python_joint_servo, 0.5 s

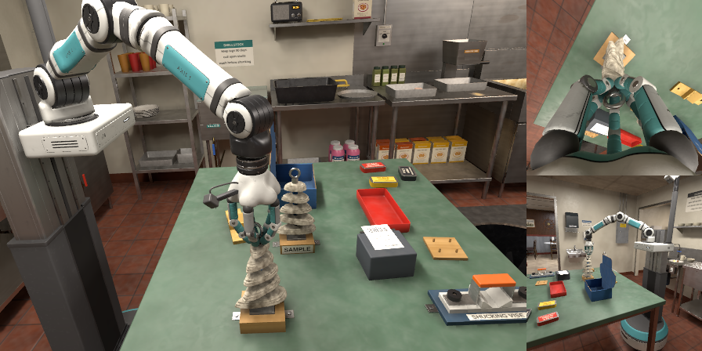R joints 36 57 64 0 58 -112, 613 -403 222, 0 0 -100, 24 97 0, 14, tips 0 -15 147, 14 -5 148, 9 11 148, -9 13 148, -15 -4 148. Torso joints 888. Base. Camera 654 -1022 633, -3 91 -41, 100 1 -5
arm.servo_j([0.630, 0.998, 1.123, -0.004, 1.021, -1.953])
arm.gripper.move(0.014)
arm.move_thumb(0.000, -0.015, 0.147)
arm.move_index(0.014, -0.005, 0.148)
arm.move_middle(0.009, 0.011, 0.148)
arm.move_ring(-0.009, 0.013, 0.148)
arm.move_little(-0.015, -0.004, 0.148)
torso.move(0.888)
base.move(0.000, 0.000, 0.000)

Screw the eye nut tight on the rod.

arm.servo_j([0.633, 0.994, 1.132, 0.005, 1.012, -1.043])
arm.gripper.move(0.000)
arm.move_thumb(0.000, -0.002, 0.139)
arm.move_index(-0.005, 0.002, 0.134)
arm.move_middle(-0.005, -0.004, 0.134)
arm.move_ring(0.002, -0.004, 0.135)
arm.move_little(0.005, 0.000, 0.134)
